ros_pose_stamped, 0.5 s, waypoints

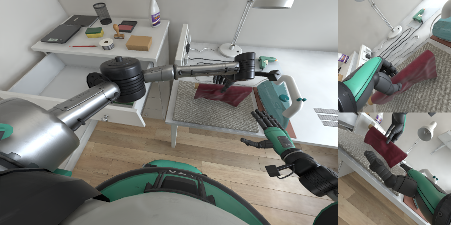R 343 -325 39, 37 8 -93, 91 19 38, 94, tips 118 39 41, 26 144 97, 4 153 102, -18 145 97, -40 123 85. L 533 -168 122, 4 1 -100, -100 8 -4, 23, tips 16 -21 125, 21 -60 126, 4 -59 127, -12 -58 121, -28 -53 110. Base. Camera 126 12 534, 48 10 -87, 17 -99 -2
right_pose: {position: {x: 0.3431, y: -0.3252, z: 0.0389}, orientation: {x: 0.620, y: 0.761, z: 0.149, w: 0.123}}
right_gripper: {position: 0.0944}
right_thumb: {thumb_x: 0.1182, thumb_y: 0.0391, thumb_z: 0.0410}
right_index: {index_x: 0.0265, index_y: 0.1436, index_z: 0.0968}
right_middle: {middle_x: 0.0043, middle_y: 0.1534, middle_z: 0.1020}
right_ring: {ring_x: -0.0182, ring_y: 0.1453, ring_z: 0.0973}
right_little: {little_x: -0.0399, little_y: 0.1231, little_z: 0.0852}
left_pose: {position: {x: 0.5335, y: -0.1676, z: 0.1223}, orientation: {x: -0.679, y: 0.733, z: -0.009, w: 0.018}}
left_gripper: {position: 0.0234}
left_thumb: {thumb_x: 0.0158, thumb_y: -0.0214, thumb_z: 0.1251}
left_index: {index_x: 0.0207, index_y: -0.0604, index_z: 0.1261}
left_middle: {middle_x: 0.0036, middle_y: -0.0590, middle_z: 0.1269}
left_ring: {ring_x: -0.0122, ring_y: -0.0578, ring_z: 0.1214}
left_little: {little_x: -0.0277, little_y: -0.0527, little_z: 0.1095}
base: {forward: 0.0000, left: 0.0000, turn_left: 0.000}

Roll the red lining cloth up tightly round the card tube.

right_pose: {position: {x: 0.3428, y: -0.3255, z: 0.0387}, orientation: {x: 0.620, y: 0.761, z: 0.150, w: 0.122}}
right_gripper: {position: 0.0939}
right_thumb: {thumb_x: 0.1182, thumb_y: 0.0394, thumb_z: 0.0410}
right_index: {index_x: 0.0266, index_y: 0.1431, index_z: 0.0975}
right_middle: {middle_x: 0.0043, middle_y: 0.1527, middle_z: 0.1024}
right_ring: {ring_x: -0.0181, ring_y: 0.1452, ring_z: 0.0975}
right_little: {little_x: -0.0399, little_y: 0.1230, little_z: 0.0853}
left_pose: {position: {x: 0.5381, y: -0.1671, z: 0.1241}, orientation: {x: -0.679, y: 0.733, z: -0.010, w: 0.018}}
left_gripper: {position: 0.0083}
left_thumb: {thumb_x: 0.0165, thumb_y: -0.0393, thumb_z: 0.1212}
left_index: {index_x: 0.0202, index_y: -0.0508, index_z: 0.1229}
left_middle: {middle_x: 0.0044, middle_y: -0.0523, middle_z: 0.1243}
left_ring: {ring_x: -0.0122, ring_y: -0.0576, ring_z: 0.1214}
left_little: {little_x: -0.0277, little_y: -0.0519, little_z: 0.1095}
base: {forward: 0.0000, left: 0.0001, turn_left: 0.000}
